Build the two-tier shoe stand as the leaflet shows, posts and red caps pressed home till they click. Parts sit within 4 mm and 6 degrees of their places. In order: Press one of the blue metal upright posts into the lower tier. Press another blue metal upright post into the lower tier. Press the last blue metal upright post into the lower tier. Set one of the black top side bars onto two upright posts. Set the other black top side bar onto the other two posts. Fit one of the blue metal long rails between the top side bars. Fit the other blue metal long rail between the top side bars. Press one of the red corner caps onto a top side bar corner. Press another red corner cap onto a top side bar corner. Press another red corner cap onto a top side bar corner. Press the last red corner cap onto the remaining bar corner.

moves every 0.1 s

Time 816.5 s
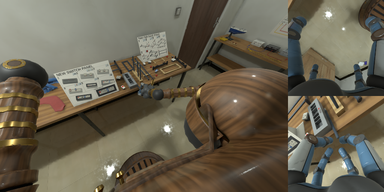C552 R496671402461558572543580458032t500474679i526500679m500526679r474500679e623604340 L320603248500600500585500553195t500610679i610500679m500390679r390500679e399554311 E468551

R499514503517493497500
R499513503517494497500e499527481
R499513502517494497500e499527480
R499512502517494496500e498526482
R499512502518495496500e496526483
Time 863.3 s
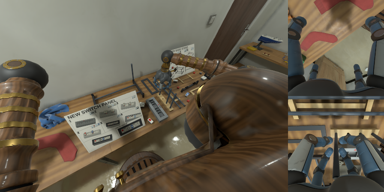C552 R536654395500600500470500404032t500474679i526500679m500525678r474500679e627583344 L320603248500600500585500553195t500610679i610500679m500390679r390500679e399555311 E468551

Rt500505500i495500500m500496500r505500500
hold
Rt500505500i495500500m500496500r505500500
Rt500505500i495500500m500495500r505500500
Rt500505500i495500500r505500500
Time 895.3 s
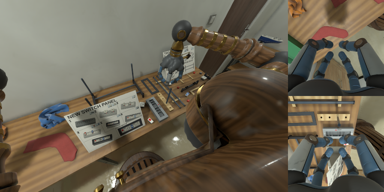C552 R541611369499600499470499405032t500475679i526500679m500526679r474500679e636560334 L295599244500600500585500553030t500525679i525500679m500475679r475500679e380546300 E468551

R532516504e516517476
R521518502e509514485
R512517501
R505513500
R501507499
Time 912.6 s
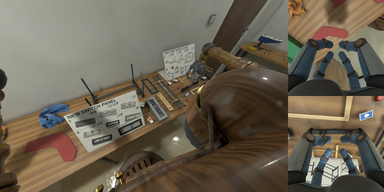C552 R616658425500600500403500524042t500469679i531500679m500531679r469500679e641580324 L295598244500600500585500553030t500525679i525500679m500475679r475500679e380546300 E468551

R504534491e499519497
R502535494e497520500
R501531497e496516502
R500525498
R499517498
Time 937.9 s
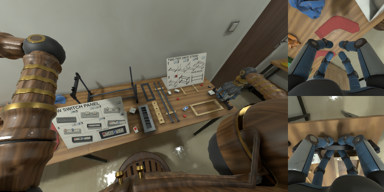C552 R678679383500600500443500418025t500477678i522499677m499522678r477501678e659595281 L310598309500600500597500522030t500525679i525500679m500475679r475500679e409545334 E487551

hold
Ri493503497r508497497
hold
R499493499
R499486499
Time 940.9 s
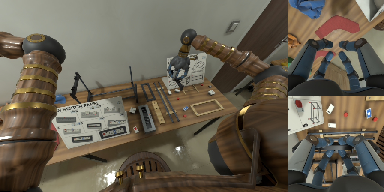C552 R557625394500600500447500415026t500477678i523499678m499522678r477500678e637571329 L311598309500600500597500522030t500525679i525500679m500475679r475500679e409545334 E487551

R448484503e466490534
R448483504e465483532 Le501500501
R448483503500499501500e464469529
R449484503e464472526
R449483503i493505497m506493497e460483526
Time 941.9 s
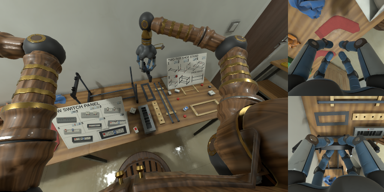C552 R499610399501600499450500414026t500477678i523499678m499522678r477501678e594554358 L311599309500600500597500522030t500525679i525500679m500475679r475500679e410545334 E487551

R449492503501499501500e451496515
R455498502e458499511
R464505502
R478512501
R489515500i492506496m506493496
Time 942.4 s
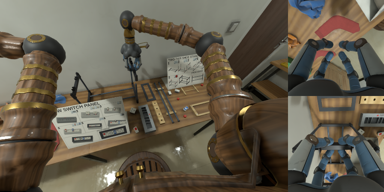C552 R477611401500600500451500413026t500477678i523499678m499522678r477501678e574553364 L311599309500600500597500522030t500525679i525500679m500475679r475500679e410545334 E487551

R497513500
R500509499
hold
hold
R502499499
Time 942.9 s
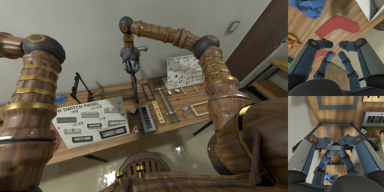C552 R476615401500600500451500413026t500477678i523500678m499522678r477501678e573556364 L311599309500600500597500522030t500525679i525500679m500475679r475500679e410545334 E487551

hold
hold
hold
R502499500
R503500500
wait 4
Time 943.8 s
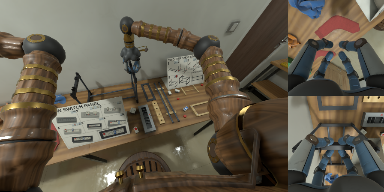C552 R476615401500600500451500413026t500477678i523500678m499522678r477501678e574557364 L311599309500600500597500522030t500525679i525500679m500475679r475500679e410545334 E487551

R501500499499499500500
R501502499
R501504499499499500500
R501504499
R501504499
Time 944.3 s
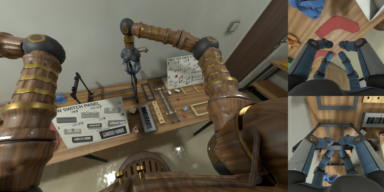C552 R476617401500600499452499412026t500477678i523500678m499522678r477501678e573558364 L311599309500600500597500522030t500525679i525500679m500475679r475500679e410545334 E487551

R501504499
R501505499
R501505499
R501504499e499500500
R502504499e496500501
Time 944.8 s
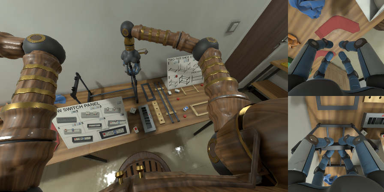C552 R476620401500600499452499412026t500478677i523500678m499523678r478501677e574559364 L311599309500600500597500522030t500525679i525500679m500475679r475500679e410545334 E487551

R502505499
R501506499
R501505499
R501504498
R501504498
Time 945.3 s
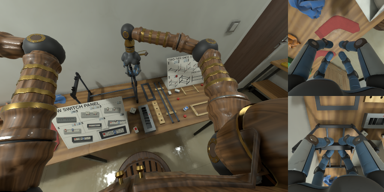C552 R476623401500600499452499412026t500477678i523500678m499523678r477501678e574560364 L311598309500600500597500522030t500525679i525500679m500475679r475500679e410545334 E487551

R501504499
R501504499
R501504499
R501504499
R501505499
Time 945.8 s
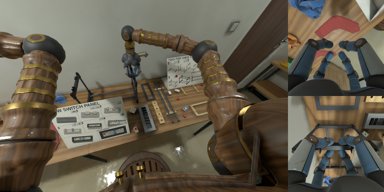C552 R476625401500600499452499412025t500477677i523500678m499523678r478501677e574562365 L311598309500600500597500522030t500525679i525500679m500475679r475500679e410545334 E487551

R501499499
hold
hold
hold
hold
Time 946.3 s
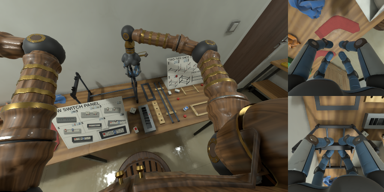C552 R476625401500600499452499412026t500477678i523500678m499523678r477501678e574562364 L311598309500600500597500522030t500525679i525500679m500475679r475500679e410545334 E487551

hold
R502500499i494504497m504493497r505496497
Rt500502499i498502499m502497499r502498499
Rt500499500i501500500m500501500r499500500
Rt500498500
Rt500498500i502500500m501502500r498499500
Rt500497500i503501500m501503500r498499500
Rt500496500i505501500m501505500r495499500
hold
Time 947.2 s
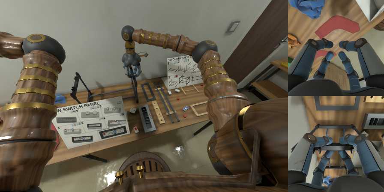C552 R477625401500600499452499412035t500472678i527500678m499527678r473501678e574562364 L311599309500600500597500522030t500525679i525500679m500475679r475500679e410545334 E487551

Rt500498500m501503500
Rt500498501i502500501m501502501r498500501
R501498499t500500501i500500501m501500501r500499501
R501489499t500501500i499500500m501498500r501499500
R502478499t500501500i499500500m500499500r500499500
R511470498r501500500
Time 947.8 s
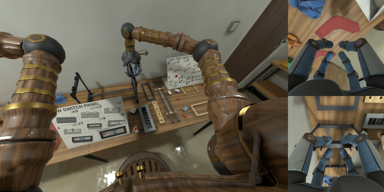C552 R477620401500600499452499412037t500472678i528500678m500528679r471500678e574560364 L311598309500600500597500522030t500525679i525500679m500475679r475500679e410545333 E487551

R522467497r500500501e514482496
R535477493500501500500
R544492488
R547507486500500500500e542508488
R546516485e542511486
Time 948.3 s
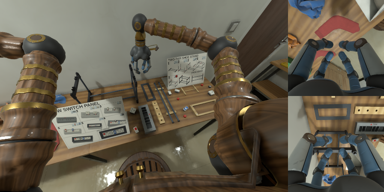C552 R495612397500600500451500413037t500471678i528500678m500528679r471500679e592556359 L311599309500600500597500522030t500525679i525500679m500475679r475500679e410545334 E487551

R544522483e540516485
R542524483e537516484
R540526483499501499500
R539527483
R538529483
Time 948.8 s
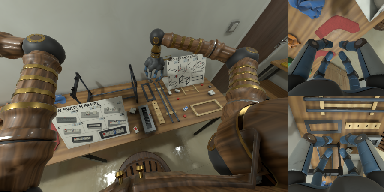C552 R518626388500600500451500413037t500471678i528500678m500528679r471500679e614565349 L311598309500600500597500522030t500525679i525500679m500475679r475500679e410545334 E487551

R538529484500500500500e533519477
R537531484e531518476
R534532485e527519477
R528532488e522519480
R520529491e515517485
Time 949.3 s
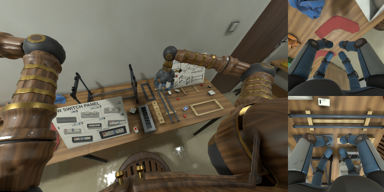C552 R537644381500600500451500413037t500471678i528500678m500528679r471500679e631575335 L311598309500600500597500522030t500525679i525500679m500475679r475500679e409545334 E487551

R513524493e508512491
R508519496
R503514498501501500500
R500509499
R500504498
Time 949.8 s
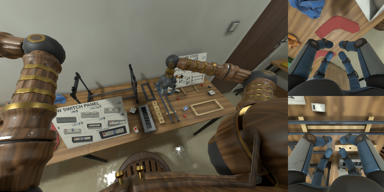C552 R541654379500600500450500414037t500471678i528500678m500528679r471500679e634581332 L311598309500600500597500522030t500525679i525500679m500475679r475500679e409545334 E487551

R500500499
hold
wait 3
R499499499
R498499499
hold
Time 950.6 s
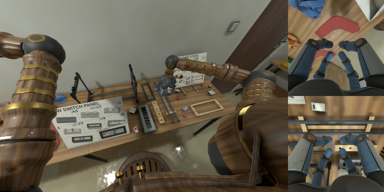C552 R540654379500600500450500413037t500471678i528500678m500528679r471500679e634581332 L311598309500600500597500522030t500525679i525500679m500475679r475500679e409545334 E487551

hold
R500509498
R500521498
R500531499
R500537499
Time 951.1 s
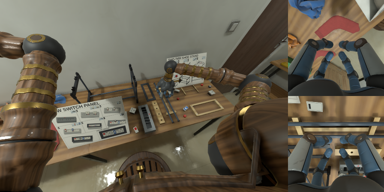C552 R540665379500600500450500414037t500471678i528500678m500528679r471500679e633586331 L311598309500600500597500522030t500525679i525500679m500475679r475500679e409545334 E487551

R500535498e495517500
R500529498
R500521499
R500514499
R500508499
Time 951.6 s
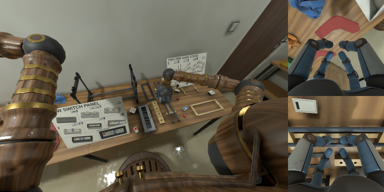C552 R540678379500600500450500413037t500471678i528500678m500528679r471500679e632593330 L311598309500600500597500522030t500525679i525500679m500475679r475500679e409545334 E487551

R500505499
R500502499
hold
Rt500502500i498500500m500498500r504500499
Rt500504500i496500500m500496500r506500499
Rt500504500m500496500r505500500
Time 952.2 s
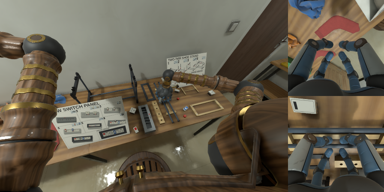C552 R540679379500600500450500414034t500473678i527500678m500527679r474500679e632594330 L311598309500600500597500522030t500525679i525500679m500475679r475500679e409545334 E487551

Rt500504500i496500500m500495500r504500500
Rt500504500i496500500m500495500r504500500
Rt500504500i496500500m500495500r505500500
Rt500504500i496500500m500495500r505500500
Rt500499500i500499500m500495500r500500499
